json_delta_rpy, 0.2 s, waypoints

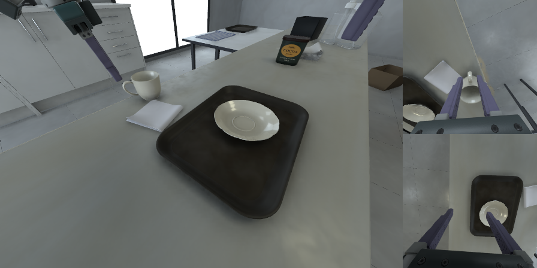R 349 0 225, 0 0 -100, 0 100 0, 80. L 290 466 94, 20 -6 -98, 29 96 0, 34. Camera 161 52 240, 53 45 -72, 65 -76 0

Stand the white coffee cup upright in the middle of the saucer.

{"left": {"position": {"x": 1.4, "y": -0.1, "z": -7.0}, "rotation": {"roll": 0.1, "pitch": 0.0, "yaw": 0.0}}}
